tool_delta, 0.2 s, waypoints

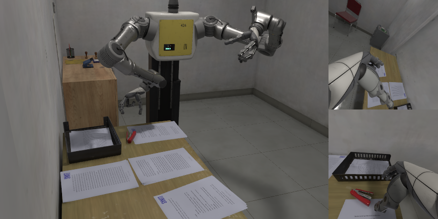R -170 641 1471, -3 89 -45, -100 -2 3, 80, tips 11 2 134, 25 99 136, 6 98 135, -11 43 72. L 308 235 1255, -89 41 -19, -34 -33 88, 104, tips 9 10 133, 25 -112 135, 6 -113 135, -11 -113 131. Camera 766, 1 39 92, 100 -2 0

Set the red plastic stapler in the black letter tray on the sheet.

R483492504498502501489t500510501i500495501m500495500r500500497 L500500499500500500500
